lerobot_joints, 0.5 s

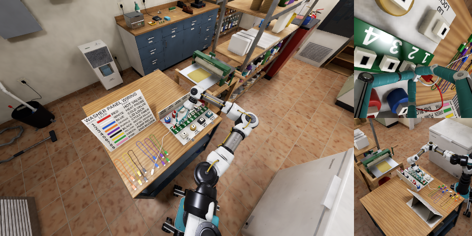R joints 95 120 -79 105 131 -85 -74, 331 -573 63, 30 54 -78, 41 67 62, 6, tips 0 -5 198, 12 4 198, -11 4 198. Torso joints 194. Base. Head -71 56. Camera 179 -78 900, 18 -53 -83, -95 -32 0
{"j1.pos": 95.5, "j2.pos": 120.1, "j3.pos": -78.7, "j4.pos": 104.7, "j5.pos": 131.5, "j6.pos": -84.6, "j7.pos": -74.2, "grip.pos": 4, "thumb_x.pos": 0.0, "thumb_y.pos": -4.8, "thumb_z.pos": 197.7, "index_x.pos": 12.2, "index_y.pos": 3.5, "index_z.pos": 197.9, "middle_x.pos": -10.8, "middle_y.pos": 3.7, "middle_z.pos": 198.3, "t1.pos": 193.9, "forward.pos": 0.0, "left.pos": 0.0, "turn_left.pos": 0.0, "pan.pos": -71.4, "tilt.pos": 55.8}

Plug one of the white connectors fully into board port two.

{"j1.pos": 95.4, "j2.pos": 120.3, "j3.pos": -78.2, "j4.pos": 105.1, "j5.pos": 131.5, "j6.pos": -84.8, "j7.pos": -73.7, "grip.pos": 3, "thumb_x.pos": 0.0, "thumb_y.pos": -1.0, "thumb_z.pos": 196.6, "index_x.pos": -11.7, "index_y.pos": -4.5, "index_z.pos": 188.1, "middle_x.pos": 13.2, "middle_y.pos": -5.2, "middle_z.pos": 188.2, "t1.pos": 194.1, "forward.pos": 0.0, "left.pos": -0.1, "turn_left.pos": 0.0, "pan.pos": -71.4, "tilt.pos": 55.8}
